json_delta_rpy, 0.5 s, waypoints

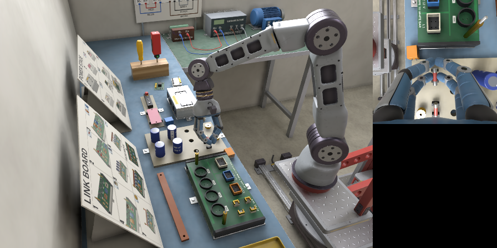R 736 -112 46, -1 42 -91, 100 0 -1, 0, tips 18 -6 146, 18 7 146, -18 11 147, -18 -11 147. Base. Camera 1037 592 715, -23 -75 -62, -96 29 0

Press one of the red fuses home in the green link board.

{"arm": {"position": {"x": 6.5, "y": 106.0, "z": 31.3}, "thumb": {"thumb_x": 0.0, "thumb_y": 1.8, "thumb_z": -1.0}, "index": {"index_x": 0.0, "index_y": -3.2, "index_z": -1.6}, "middle": {"middle_x": 0.0, "middle_y": -6.9, "middle_z": -2.0}, "ring": {"ring_x": 0.0, "ring_y": 7.3, "ring_z": -2.9}}}
